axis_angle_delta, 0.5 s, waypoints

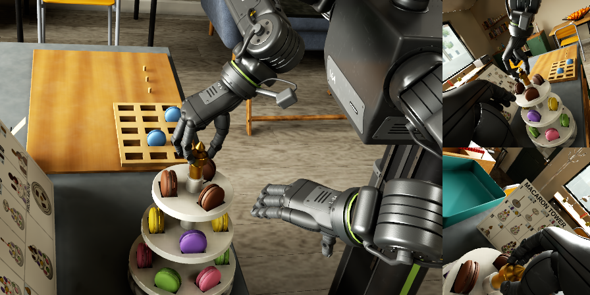R 434 190 276, 0 0 -100, 98 19 0, 21, tips 12 22 105, 20 55 106, 6 57 106, -8 36 47, -19 35 43. L 336 376 298, -3 -36 -93, -66 71 -25, 81, tips 13 10 103, 18 -89 104, 3 -90 105, -11 -90 102, -24 -88 86. Base. Camera 616 906 804, -24 -79 -57, -97 19 14

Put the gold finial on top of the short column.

right position: 0.0 -0.2 -0.1; rotation: -0.01 0.00 1.00 21.5; gripper: 2.6; thumb: 0.0 -0.3 0.0; index: 0.0 0.3 0.0; middle: 0.0 0.3 0.0; ring: 0.0 -0.2 0.1; little: 0.0 0.0 0.0
left position: 0.0 -0.1 0.0; rotation: -0.31 -0.09 0.95 0.5
base: 0.0 0.1 0.0
